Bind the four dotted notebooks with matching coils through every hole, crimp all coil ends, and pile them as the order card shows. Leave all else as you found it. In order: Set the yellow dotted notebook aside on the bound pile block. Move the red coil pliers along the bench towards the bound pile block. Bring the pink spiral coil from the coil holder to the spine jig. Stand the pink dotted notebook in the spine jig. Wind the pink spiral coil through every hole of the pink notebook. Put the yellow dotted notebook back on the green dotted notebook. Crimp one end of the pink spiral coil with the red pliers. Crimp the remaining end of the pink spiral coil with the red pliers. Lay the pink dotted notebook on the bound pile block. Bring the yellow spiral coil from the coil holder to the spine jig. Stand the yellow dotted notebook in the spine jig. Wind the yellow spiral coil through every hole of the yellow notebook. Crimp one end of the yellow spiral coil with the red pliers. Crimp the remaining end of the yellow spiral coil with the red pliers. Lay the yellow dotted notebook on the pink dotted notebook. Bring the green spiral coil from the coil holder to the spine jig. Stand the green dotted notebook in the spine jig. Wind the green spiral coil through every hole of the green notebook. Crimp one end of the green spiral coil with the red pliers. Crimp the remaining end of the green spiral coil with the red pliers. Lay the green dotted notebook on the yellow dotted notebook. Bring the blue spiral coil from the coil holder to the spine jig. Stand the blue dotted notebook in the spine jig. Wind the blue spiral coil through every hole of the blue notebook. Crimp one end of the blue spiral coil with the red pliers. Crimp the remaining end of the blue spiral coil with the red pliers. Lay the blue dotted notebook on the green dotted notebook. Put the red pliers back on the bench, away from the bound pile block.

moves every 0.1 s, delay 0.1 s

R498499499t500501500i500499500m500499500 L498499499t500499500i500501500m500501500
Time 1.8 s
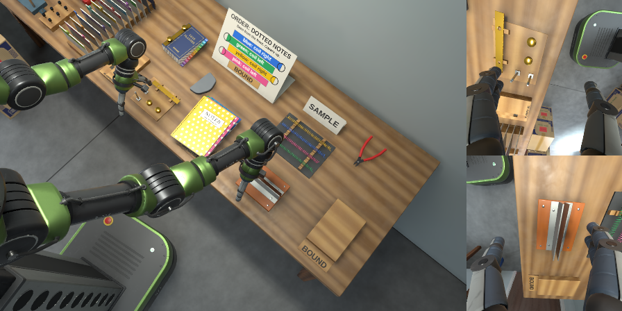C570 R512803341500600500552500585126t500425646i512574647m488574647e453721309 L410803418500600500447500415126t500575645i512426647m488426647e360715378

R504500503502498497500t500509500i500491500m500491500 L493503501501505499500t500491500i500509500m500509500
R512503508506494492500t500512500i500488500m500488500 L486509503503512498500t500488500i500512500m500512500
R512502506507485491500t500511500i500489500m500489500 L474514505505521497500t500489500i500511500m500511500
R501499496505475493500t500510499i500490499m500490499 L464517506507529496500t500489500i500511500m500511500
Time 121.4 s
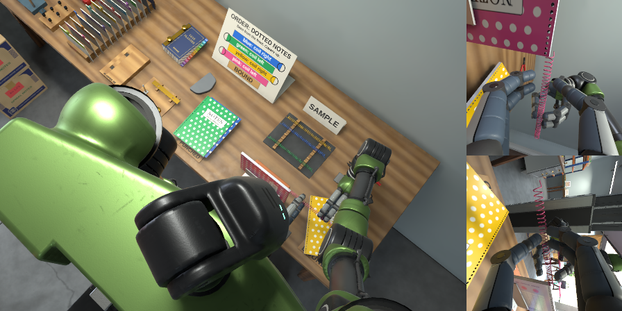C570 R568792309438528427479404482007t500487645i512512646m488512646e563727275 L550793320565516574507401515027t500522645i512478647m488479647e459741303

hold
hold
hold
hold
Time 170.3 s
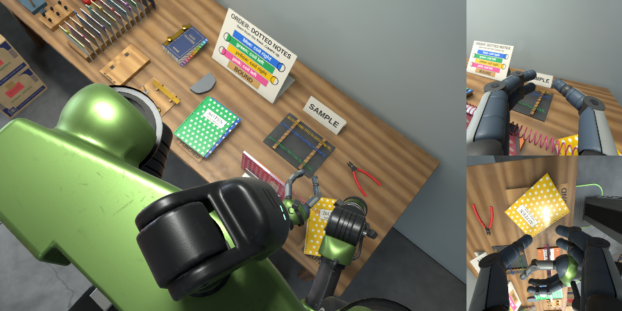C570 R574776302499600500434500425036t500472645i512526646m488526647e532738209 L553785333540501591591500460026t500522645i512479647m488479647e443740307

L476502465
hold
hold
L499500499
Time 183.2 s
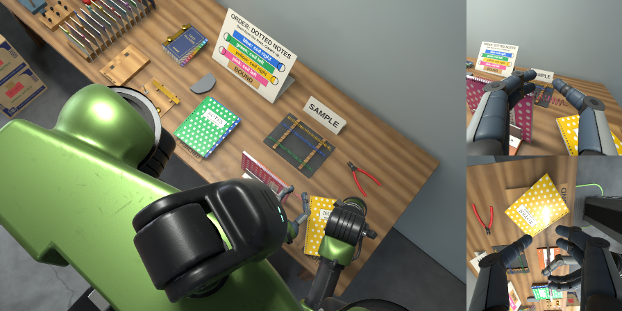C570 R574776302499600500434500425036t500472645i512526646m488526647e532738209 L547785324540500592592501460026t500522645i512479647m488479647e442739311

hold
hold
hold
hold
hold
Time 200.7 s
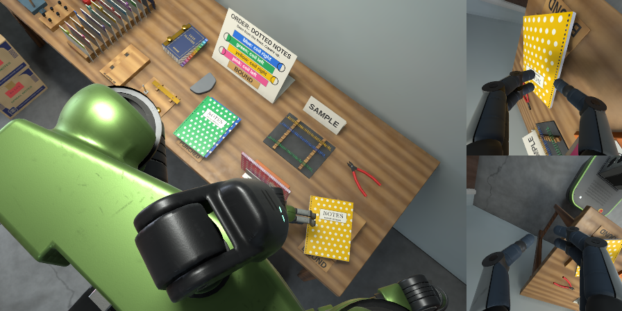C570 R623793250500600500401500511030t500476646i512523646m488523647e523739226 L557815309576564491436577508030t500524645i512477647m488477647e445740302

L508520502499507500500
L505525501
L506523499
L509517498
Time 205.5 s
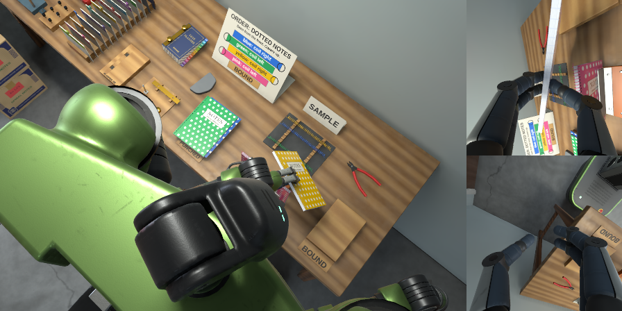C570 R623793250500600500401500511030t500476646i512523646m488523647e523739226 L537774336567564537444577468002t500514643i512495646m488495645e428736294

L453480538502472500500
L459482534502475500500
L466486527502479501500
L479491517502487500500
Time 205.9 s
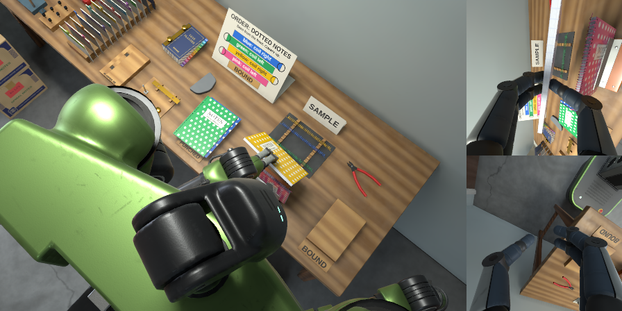C570 R623793250500600500401500511030t500476646i512523646m488523647e523739226 L523767348554563556456578455002t500514643i512495646m488495645e424733288

hold
L497498502501498500500
Lt500486495i500518490
hold
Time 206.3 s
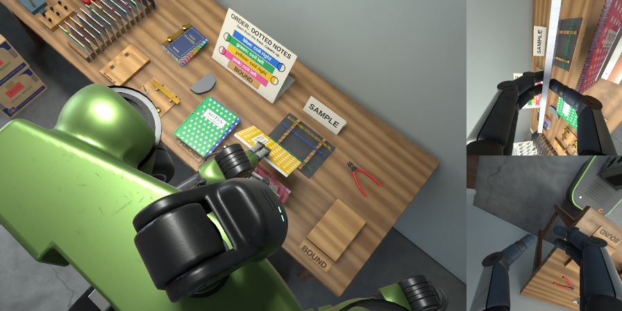C570 R623793250500600500401500511030t500476646i512523646m488523647e523739226 L520766350550563560458578453002t500514643i512495646m488495645e424733287

hold
B499503500
B497512500
B493525500
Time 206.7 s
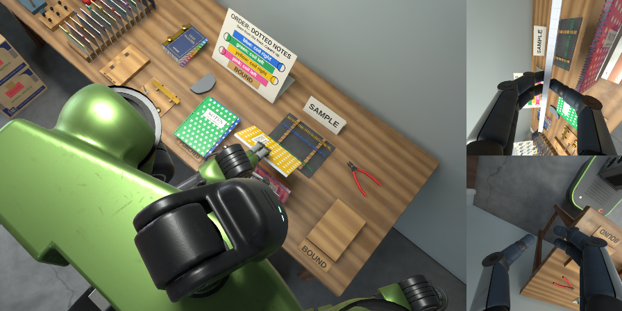C570 R622793250500600500401500511030t500476646i512523646m488523647e521739227 L519766351550563560458578453002t500515643i512496646m488495645e422733288

B490539500
B487550501
B485558501
B483562501
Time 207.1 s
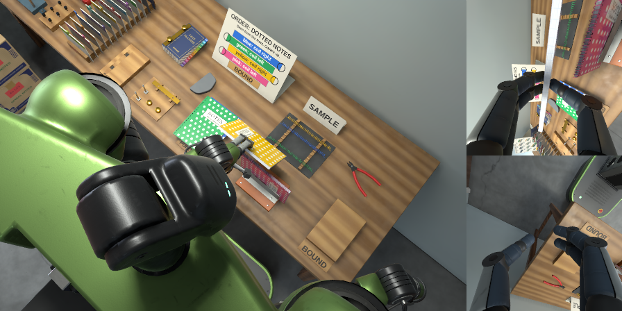C570 R604793259500600500401500511030t500476646i512523646m488523647e503739235 L501766360550563560458578453002t500515643i512496646m488495645e405733295

B483563501
B484560501
B485553500
B488544500
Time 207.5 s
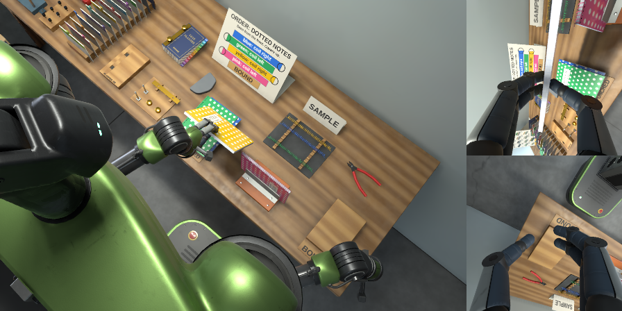C570 R580792271501600500401501510030t500476646i512523646m488523647e480739247 L476767371550563560458578453002t500515643i512496646m488495645e381733307

B491534501
B495521501
hold
hold
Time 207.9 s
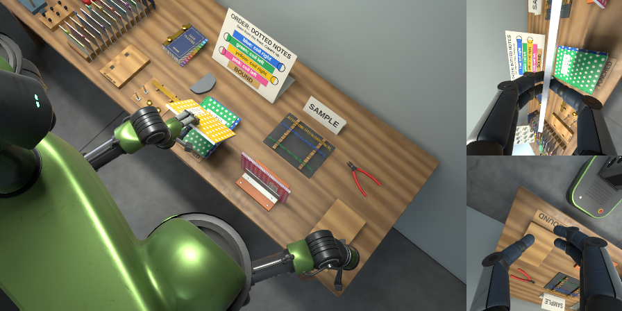C570 R570792276501600500401501510030t500476646i512523646m488523647e471739251 L467766376550563560459578453002t500515643i512496646m488495645e372733312

hold
hold
hold
hold
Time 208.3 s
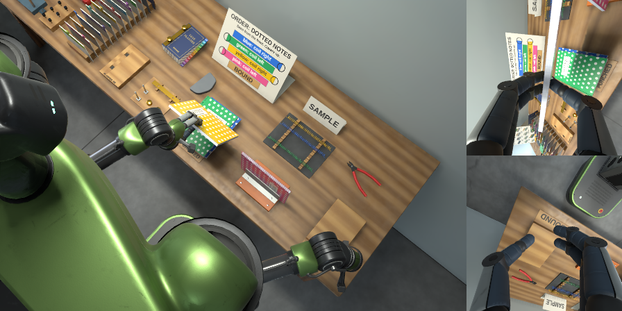C570 R572793275500600500401500510030t500476646i512523646m488523647e472739251 L469766375549563560458578453002t500515643i512496646m488495645e373733311

hold
hold
Lt500486495i500518489m500517490
hold
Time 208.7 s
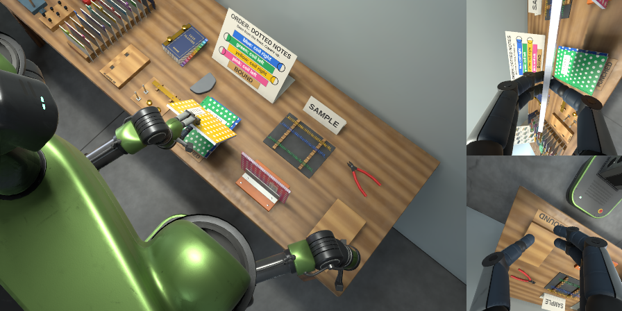C570 R571793275500600500401500510030t500476646i512523646m488523647e471739251 L468766375550563560458578453002t500515643i512496646m488495645e372733311

hold
hold
L498510500
L498522500500500499500
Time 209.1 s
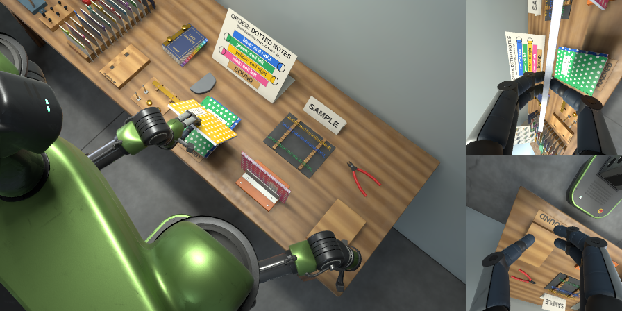C570 R572793275500600500401500510030t500476646i512523646m488523647e471739251 L468767375550563560458578453002t500515643i512496645m488496645e372733311

L498537500
L499545500500501499500
L499551500500501499500
L499551499500501498500
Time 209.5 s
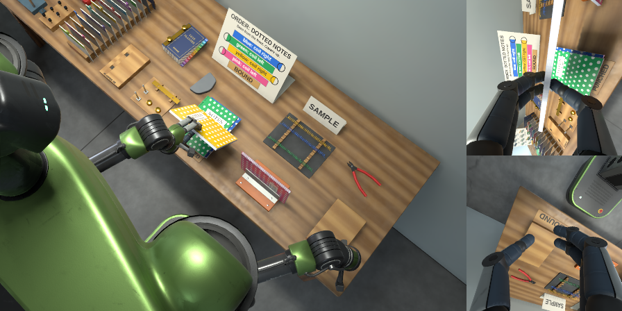C570 R571793275500600500401500510030t500476646i512523646m488523647e471739251 L468781375551562560459578453002t500515643i512496645m488496645e371732310

L498545499
L498535499
L498521500
hold
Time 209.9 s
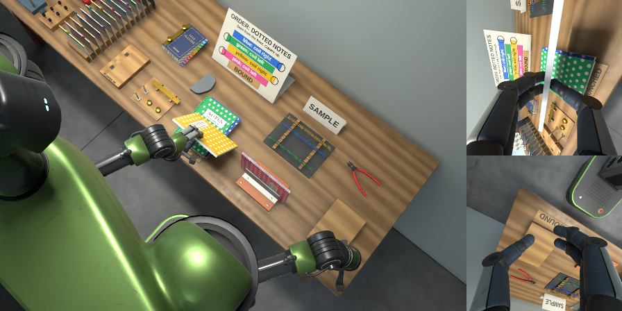C570 R571793275500600500401500510030t500476646i512523646m488523647e471739251 L468794375552562560460579453002t500515643i512496645m488496645e371732309

hold
L500499499
hold
hold
hold
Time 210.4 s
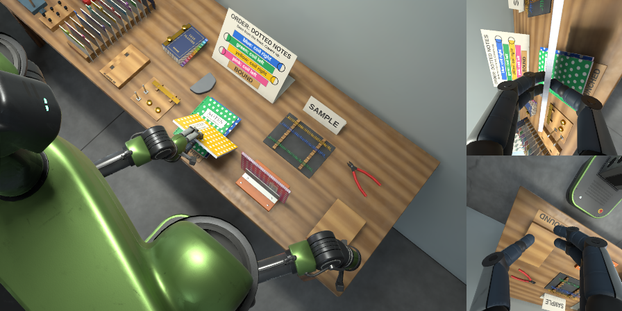C570 R571793275500600500401500510030t500476646i512523646m488523647e471739251 L468795375552562559460579453002t500515643i512496645m488496645e372732309

L493505506
L487511512
L481517518
L479520518
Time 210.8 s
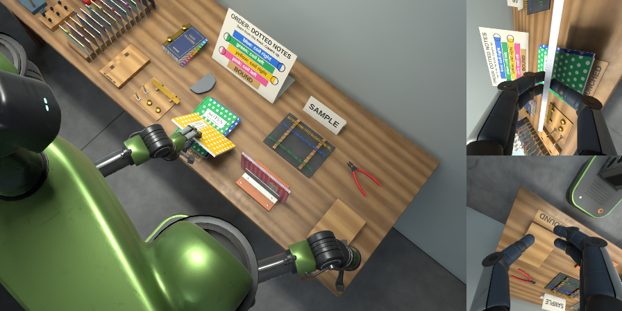C570 R571793275500600500401500510030t500476646i512523646m488523647e471739251 L465798379552562559460579453002t500515643i512496645m488496645e373732306

L480523512
L481526504
L484529496
L486531491
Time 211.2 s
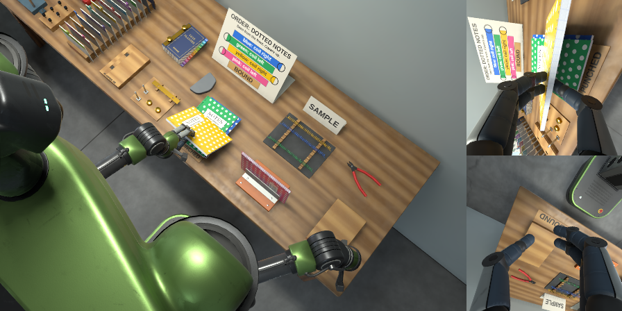C570 R571793275500600500401500510030t500476646i512523646m488523647e471739251 L459806381552561559460579454003t500517644i512497644m488497644e376732301

L490531490t500483493i500515492m500515492
L492529492500500500500t500486495i500511495m500511495
L495520495t500494498i500503499m500503499
Lt500499499i500499500m500498500
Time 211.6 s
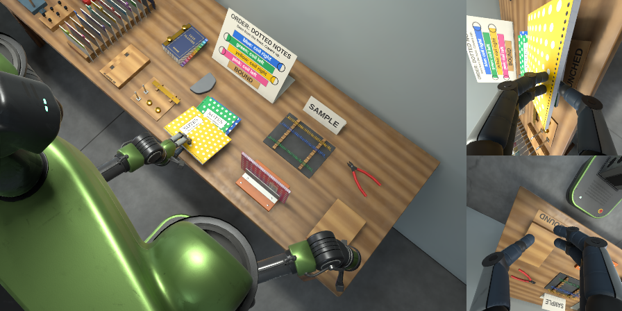C570 R571793275500600500401500510030t500476646i512523646m488523647e471739251 L456816379552561560460579454005t500520646i512498644m488498644e375732301

Lt500500499i500497501m500497501
Lt500501499i500496501m500496501
Lt500502499i500495500m500495500
Li500496500
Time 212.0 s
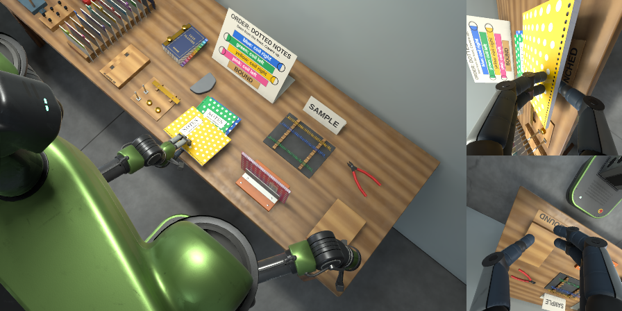C570 R571793275500600500401500510030t500476646i512523646m488523647e471739251 L456817378552561560460579454011t500522645i512494644m488494644e376732301

Lt500501499m500497500
hold
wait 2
L500501500497500502500t500502500i500492501m500492501
L500503500495501505500t500506500i500487502m500487502
